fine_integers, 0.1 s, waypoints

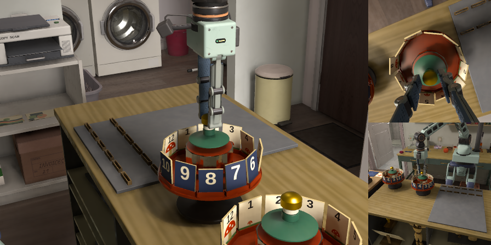R 521 -303 213, -1 1 -100, 10 100 1, 37. Base. Camera 119 -1088 582, 37 84 -40, 91 -42 -3
52119,-30258,21303,-1524,-31305,-157,3740,0,0,0

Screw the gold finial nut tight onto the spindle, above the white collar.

52116,-30293,21314,1622,-31330,-173,3741,-3,11,2
